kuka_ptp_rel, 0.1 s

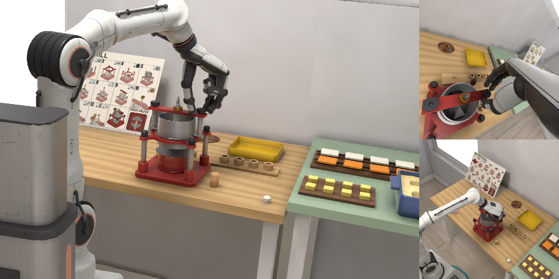R joints 18 -7 92 -39 73 12, 551 -208 219, 0 0 -100, 69 -73 0, 34, tips 21 39 176, 34 94 178, 9 94 178, -14 57 89, -31 56 80. Torso joints 285. Base. Camera -944 -441 596, 95 13 -30, 16 -98 8

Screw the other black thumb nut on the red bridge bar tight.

PTP_REL {A1 2.16, A2 -0.44, A3 0.44, A4 6.41, A5 -2.45, A6 -8.94}
SET_ring({ring_x 0.0, ring_y -0.4, ring_z 1.1})
